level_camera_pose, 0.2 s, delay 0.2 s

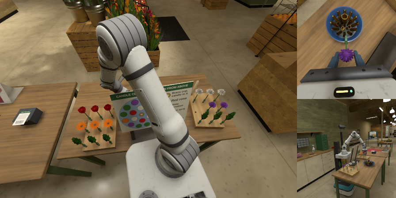R -146 637 507, 33 89 31, 79 -8 -61, 45. Base. Head -14 54. Camera 830, 0 81 59, 100 0 0
R464659377533589531579492439045 B500500500 E500500

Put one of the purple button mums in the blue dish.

R463664378533589531579492439043
